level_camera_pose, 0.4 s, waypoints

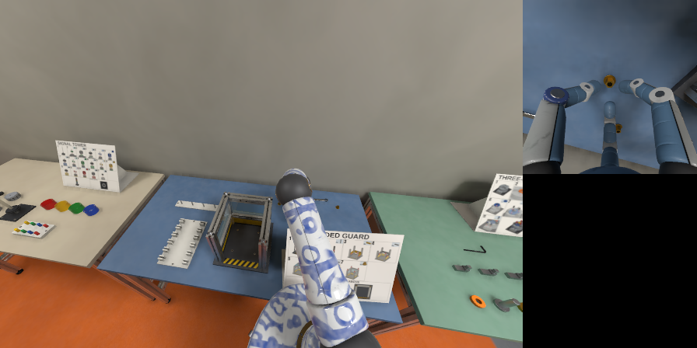R 179 807 552, -1 100 0, -99 -1 13, 30, tips 0 -23 147, 20 11 146, -20 11 147. Base. Camera 853, 0 67 74, 100 0 0
R545702388499600500401499513030t500500500i500500500m500500500 B500500500

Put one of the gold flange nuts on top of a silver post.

R545706388499600500401499517027t500503500i498499500m502499500
